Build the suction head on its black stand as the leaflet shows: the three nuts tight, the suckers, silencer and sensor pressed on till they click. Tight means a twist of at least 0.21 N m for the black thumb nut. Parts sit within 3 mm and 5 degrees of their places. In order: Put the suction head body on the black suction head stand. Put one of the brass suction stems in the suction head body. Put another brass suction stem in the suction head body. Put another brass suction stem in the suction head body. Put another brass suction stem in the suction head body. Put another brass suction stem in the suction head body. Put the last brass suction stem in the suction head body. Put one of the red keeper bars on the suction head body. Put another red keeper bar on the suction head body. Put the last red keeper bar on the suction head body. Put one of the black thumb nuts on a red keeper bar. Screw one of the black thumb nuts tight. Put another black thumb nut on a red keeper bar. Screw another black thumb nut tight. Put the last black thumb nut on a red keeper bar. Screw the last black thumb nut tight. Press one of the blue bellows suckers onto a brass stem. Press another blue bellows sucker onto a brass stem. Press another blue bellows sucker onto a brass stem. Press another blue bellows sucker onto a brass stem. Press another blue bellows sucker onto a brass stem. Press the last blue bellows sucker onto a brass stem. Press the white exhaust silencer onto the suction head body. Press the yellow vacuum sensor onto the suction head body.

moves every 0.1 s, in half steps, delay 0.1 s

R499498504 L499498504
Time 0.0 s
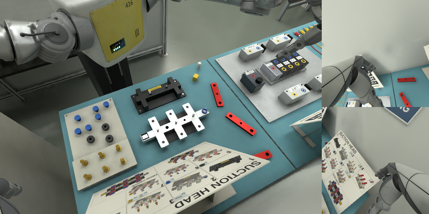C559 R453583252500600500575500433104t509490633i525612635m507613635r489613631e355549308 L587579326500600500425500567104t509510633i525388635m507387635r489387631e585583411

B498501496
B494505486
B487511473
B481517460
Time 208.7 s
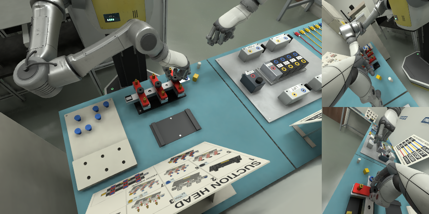C559 R516638370500600500600500496017t516533634i526563635m507570635r489545561e408608343 L560623402500600500590500543028t515480622i516418623m507453580r489457571e605591491

R497498499500560500500t502528490i497488496m499484494r499501499
R497498497500560500500t503531488i497487495m499482492
R497496497498550501500t503531488
R497498497498528501500t503531488
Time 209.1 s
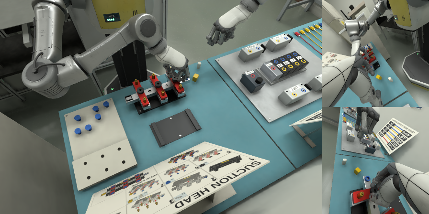C559 R516638370500600500592500460017t516533634i526563635m508571636r488546560e413611344 L560623402500600500590500543028t515480622i516418623m507453580r489457571e605591491

Rt503531487
Rt503531488i498489496
Rt503531488
Rt501517495i499494498m498489496
R494496495t500502500i499500500m500499500
Rt500499500i499501500m501500500
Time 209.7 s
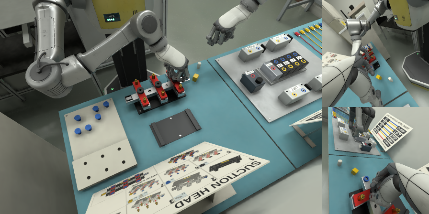C559 R516638370500600500591500458019t516532634i527563635m508571636r488546560e414611344 L560623402500600500590500543028t515480622i516418623m507453580r489457571e605591491

Rm501500500
Rt500500499i499500499m500500499
Rt500500499i499501499m499500499
R497492497t499496499i499504499m499504499
R497480497t499492500i500512500m499507500r500498505
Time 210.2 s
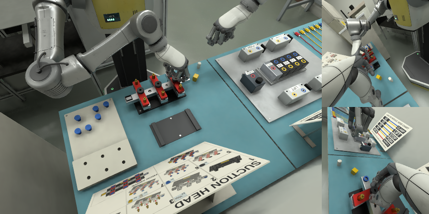C559 R516637370500600500591500458024t515530633i526567635m509574635r488546560e414610344 L560623402500600500590500543028t515480622i516418623m507453580r489457571e605591491

R496464499t498490501i500516500m499510500r501499506
R497448503t499492501i499515500r500500507
R499438503i499506500m499503500r500499506
R499440503m499500500r500499505
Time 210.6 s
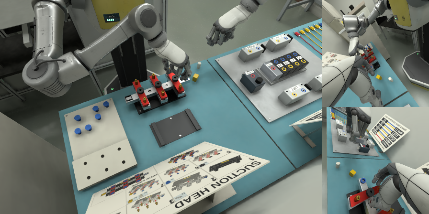C559 R516629369500600500591500458047t514520634i526583635m508583635r489545567e415604343 L560623401500600500590500543028t515480622i516418623m507453580r489457571e605591491

R497452503r501499503
R496468501m500499500
R498482501
R498492501
